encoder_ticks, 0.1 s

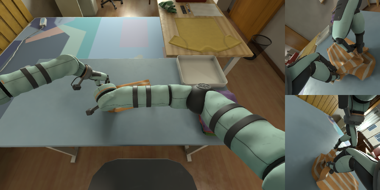R joints 71 5 -75 85 55 -94 103, 432 157 850, 0 0 -100, 94 35 0, 0, tips 22 44 102, 14 47 104, 4 33 100. L joints 57 59 -63 89 111 -53 -23, 520 194 850, 0 0 -100, -39 92 0, 0, tips 13 -28 106, 18 -40 105, 4 -41 106. Torso joints 258. Base. Head 0 50. Camera 126 2 1372, 55 0 -83, 0 -100 0
2858,2106,1192,3015,2671,982,3225,0,22,44,102,14,47,104,4,33,100,2702,2721,1333,3061,3314,1444,1781,0,13,-28,106,18,-40,105,4,-41,106,258,0,0,2048,2049,2618

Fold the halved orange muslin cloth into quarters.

2870,2106,1184,2981,2665,1025,3203,0,17,65,89,17,31,96,4,32,100,2707,2696,1339,3014,3328,1433,1749,0,17,-63,89,15,-20,94,4,-29,99,257,0,0,2048,2050,2616
